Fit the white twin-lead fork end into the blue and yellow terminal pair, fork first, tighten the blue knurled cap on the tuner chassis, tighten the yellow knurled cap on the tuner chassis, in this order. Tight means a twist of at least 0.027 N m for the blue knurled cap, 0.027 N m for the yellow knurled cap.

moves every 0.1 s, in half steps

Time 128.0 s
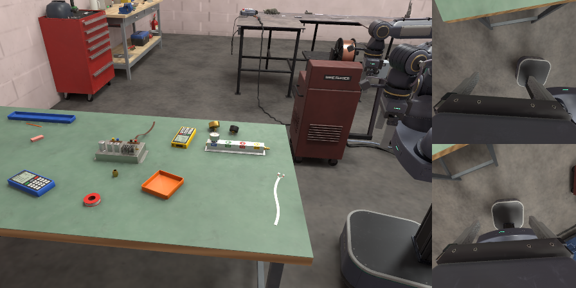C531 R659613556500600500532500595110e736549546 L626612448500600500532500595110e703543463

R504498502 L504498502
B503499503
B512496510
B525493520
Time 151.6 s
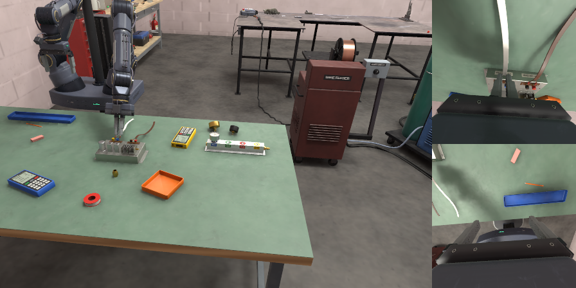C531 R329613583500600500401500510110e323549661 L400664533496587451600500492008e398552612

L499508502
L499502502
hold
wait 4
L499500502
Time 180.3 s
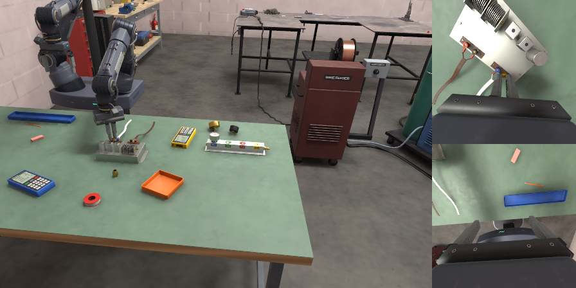C531 R329613583500600500401500510110e323549661 L396664525500600500414500449009e402569595

hold
hold
hold
L496498502498476499500
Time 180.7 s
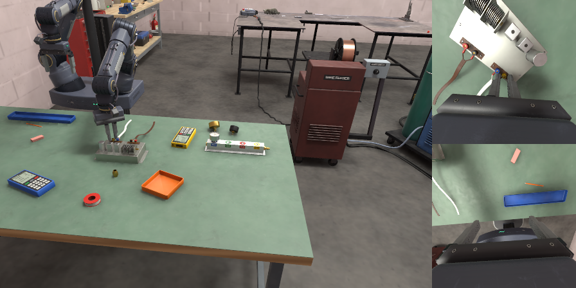C531 R329613583500600500401500510110e323549661 L396664525500600500415500447015e402569594

L494498501498436499500
L493498499500410500500
L494498498500400500500e481500495
L497498498500402500500
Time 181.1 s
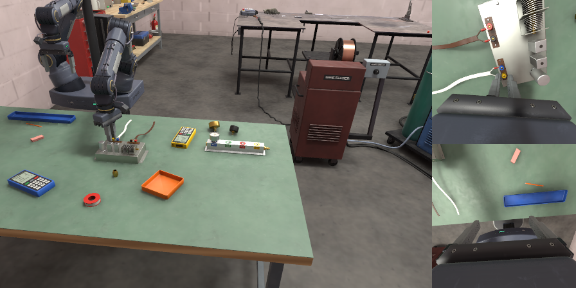C531 R329613583500600500401500510110e323549661 L395664524500600500457500410015e398568594

L498496496500400500500
L498496496498402499500
L498498496498400499500
L500498497500400500500
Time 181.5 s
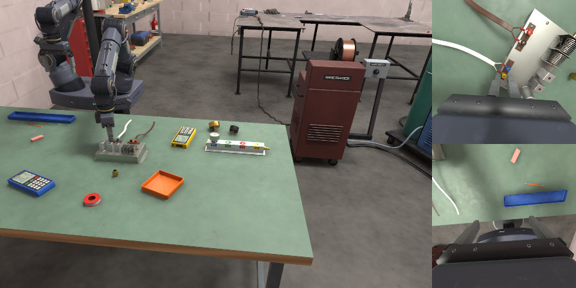C531 R329613583500600500401500510110e323549661 L395664523501600500530500405015e392568592

L501498498500400500500
L500498500498422499500
L499498502498462499500
hold
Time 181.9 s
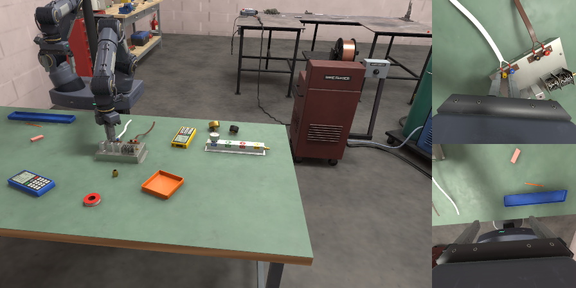C531 R329613583500600500401500510110e323549661 L396664523501600500575500434015e388568592

hold
L499498502500502500485
hold
hold
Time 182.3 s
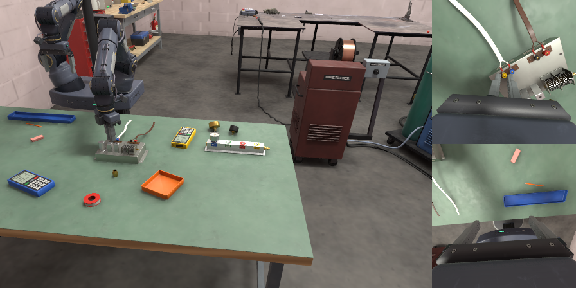C531 R329613583500600500401500510110e323549661 L396664522501600500575500434015e388569591

hold
hold
hold
L498498503500506500500
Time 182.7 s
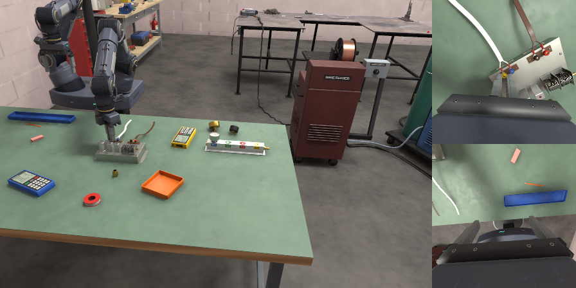C531 R329613583500600500401500510110e323549661 L396664522501600500575500433009e388569591

L496498505500540500500
L495498506500578500500
L497498507500596500500
L497498507500600500500
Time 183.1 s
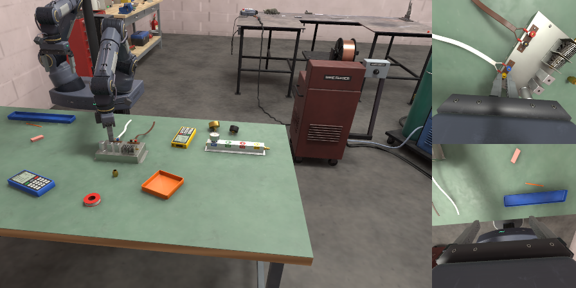C531 R329613583500600500401500510110e323549661 L395664523501600500527500404009e392568592

L498498509500602500500
L499498507502600501500
L499498507502600501500
L501498506500600500500
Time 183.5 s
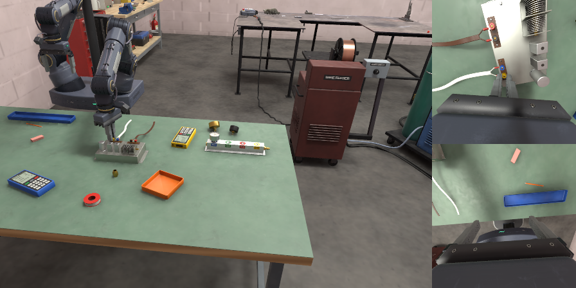C531 R329613583500600500401500510110e323549661 L396664524500600500461500408009e397568594

L501498506500598500500e533506503
L502498504500594500510
L500498503499558502506
L499498502500520500500
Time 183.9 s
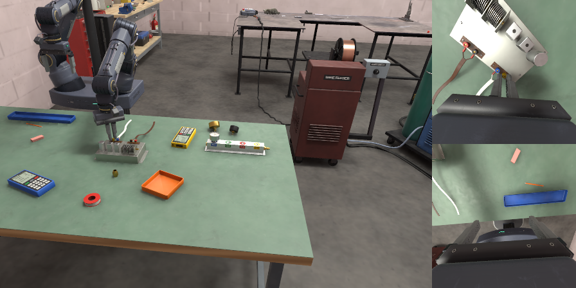C531 R329613583500600500401500510110e323548661 L396664525500600500414500449009e403569594

hold
hold
hold
L498498503500492500500
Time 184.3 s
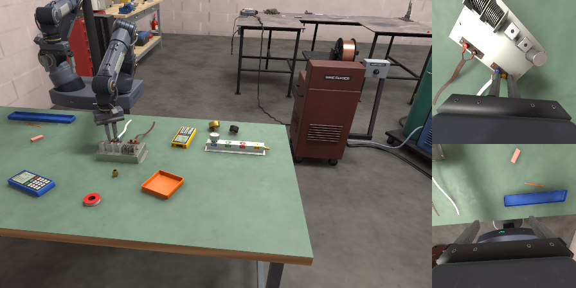C531 R329613583500600500401500510110e323548661 L396664525500600500414500449015e403569594

L497498500500458500500
L496498499500420500500
L496498499500404500500
L496496499498400499500
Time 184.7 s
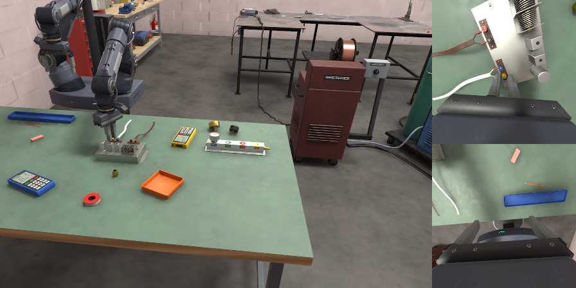C531 R329613583500600500401500510110e323548661 L396664524500600500456500410015e399569594

L497496498498400499500
L498498496500400500500
L498498496500398500500
L500498497500400500500
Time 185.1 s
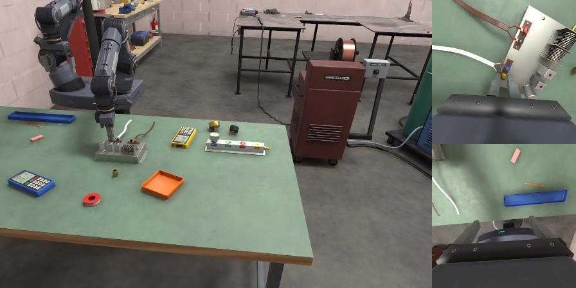C531 R329613583500600500401500510110e323548661 L395664523500600500531500405015e393568592

L501498498498402499500
L501498498498408499485
L500498500500442500500
L499498502500480500500
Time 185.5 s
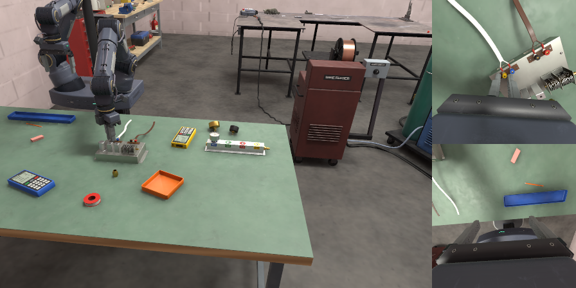C531 R329613583500600500401500510110e323548661 L396664523500600500574500433015e388568591

hold
hold
hold
hold
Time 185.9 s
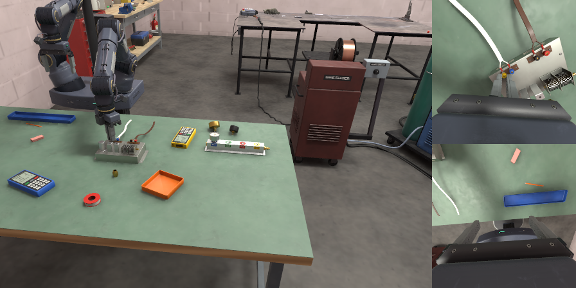C531 R329613583500600500401500510110e323548661 L396664522500600500575500434009e388568591

hold
L498498503500506500500
L496498505500542500500e517502501
L495498506500580500500
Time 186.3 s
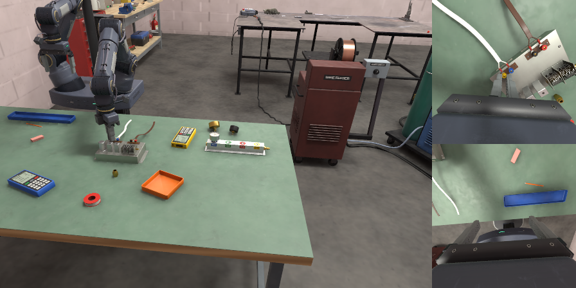C531 R329613583500600500401500510110e323549661 L396664523501600500566500425009e389568592

L497498507500596500500
L497498507500598500500
L497498507500600500500
L498498506500596500500
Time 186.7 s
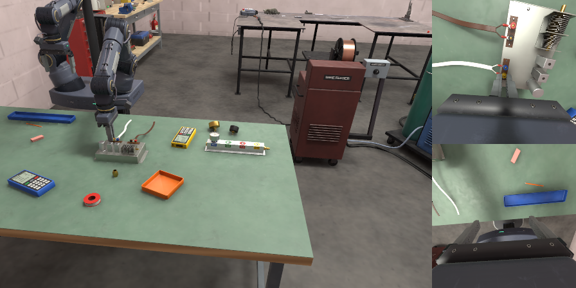C531 R329613583500600500401500510110e323549661 L395664524501600499488499401009e395568593

L499498507502588501500
L501498506502578501500
L499498504500568500500
L499498502500496500500
